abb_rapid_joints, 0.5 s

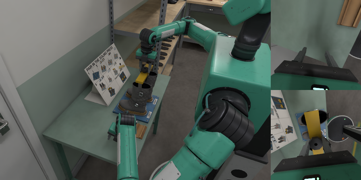R joints 82 57 -81 125 -92 94 156, 464 -242 303, 0 0 -100, -100 -3 0, 42. L joints 30 37 -60 119 -149 87 156, 477 135 75, 30 -8 -95, -95 -5 -30, 67. Torso joints 703. Base. Camera 198 667 906, 26 -73 -63, -93 -36 4
T_ROB_R: MoveAbsJ [82.4,57.2,-81.2,125.5,-92.3,94.3,155.9], vmax, fine, tool0;
T_ROB_R: g_MoveTo 41.8;
T_ROB_L: MoveAbsJ [29.7,37.3,-59.7,118.7,-149.3,86.9,156.3], vmax, fine, tool0;
T_ROB_L: g_MoveTo 66.9;
Set_torso [703.2];
Set_base [0.0,0.0,0.0];

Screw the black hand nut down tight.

T_ROB_R: MoveAbsJ [82.4,57.2,-81.2,125.5,-92.2,94.3,155.9], vmax, fine, tool0;
T_ROB_R: g_MoveTo 53.8;
Set_base [0.2,0.1,0.0];
